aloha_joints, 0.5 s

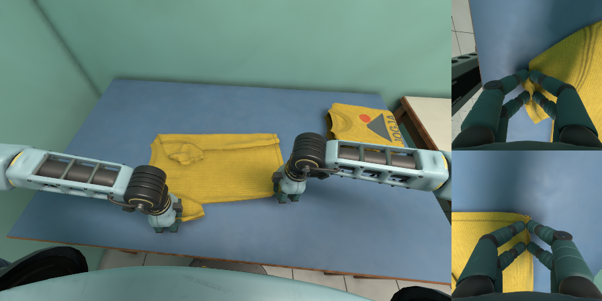R joints 73 49 -99 122 -112 77 67, 361 -147 30, 0 0 -100, -99 -14 0, 0, tips 18 -9 131, 19 7 132, -19 7 129, -19 -9 129. L joints 77 61 -116 142 -122 73 93, 245 176 19, -5 0 -100, 99 10 -5, 0, tips 19 11 131, 19 -4 132, -19 0 130, -19 16 130. Torso joints 703. Base. Head 6 56. Camera 124 7 591, 55 5 -83, 10 -100 0
[1.340, 1.059, -2.026, 2.472, -2.124, 1.275, 1.619, 0.00, 0.019, 0.011, 0.131, 0.019, -0.004, 0.132, -0.019, 0.000, 0.130, -0.019, 0.016, 0.130, 1.270, 0.861, -1.729, 2.122, -1.950, 1.350, 1.177, 0.00, 0.018, -0.009, 0.131, 0.019, 0.007, 0.132, -0.019, 0.007, 0.129, -0.019, -0.009, 0.129, 0.703, 0.000, 0.000, 0.000, 0.097, 0.978]

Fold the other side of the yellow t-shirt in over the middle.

[1.360, 1.079, -2.001, 2.469, -1.999, 1.284, 1.564, 0.00, 0.019, -0.021, 0.109, 0.019, 0.040, 0.090, -0.019, 0.038, 0.093, -0.019, -0.026, 0.100, 1.270, 0.861, -1.730, 2.122, -1.950, 1.350, 1.177, 0.00, 0.018, 0.022, 0.109, 0.019, -0.037, 0.092, -0.019, -0.029, 0.099, -0.019, 0.028, 0.100, 0.703, 0.000, 0.000, 0.000, 0.097, 0.978]
